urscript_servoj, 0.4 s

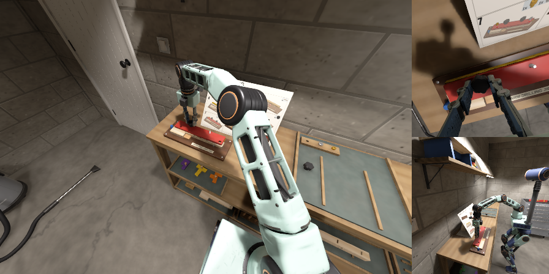R joints -39 59 25 46 -22 79 60, 469 503 87, -1 0 -100, -5 -100 0, 35. Torso joints 324. Base. Camera -10 170 608, 59 30 -75, 45 -89 0
servoj([-0.6831, 1.0317, 0.4415, 0.8055, -0.3793, 1.3705, 1.0480])
rq_move(190)
set_torso([0.324])
set_base([0.000, 0.000, 0.0000])

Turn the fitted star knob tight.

servoj([-0.7357, 1.0123, 0.3073, 0.8138, -0.2671, 1.3506, 1.9568])
rq_move(206)
set_base([0.000, 0.000, 0.0001])
